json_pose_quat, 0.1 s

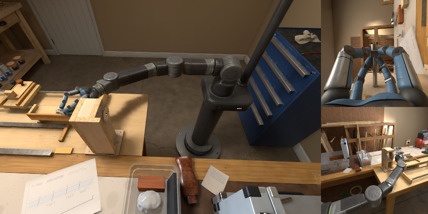R 410 -779 1063, 85 -52 9, 45 62 -64, 21, tips 0 -22 145, 21 1 146, 1 15 145, -14 0 145. Camera 794 -387 1560, -65 -2 -76, -3 100 1
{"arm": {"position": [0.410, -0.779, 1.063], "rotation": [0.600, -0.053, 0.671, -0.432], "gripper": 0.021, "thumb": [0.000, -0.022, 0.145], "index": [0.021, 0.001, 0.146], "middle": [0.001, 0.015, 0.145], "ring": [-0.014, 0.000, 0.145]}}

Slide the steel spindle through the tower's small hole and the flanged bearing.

{"arm": {"position": [0.408, -0.778, 1.063], "rotation": [0.597, -0.047, 0.671, -0.437], "gripper": 0.007, "thumb": [0.000, -0.004, 0.135], "index": [0.003, -0.011, 0.136], "middle": [-0.010, 0.000, 0.136], "ring": [0.000, 0.004, 0.138]}}
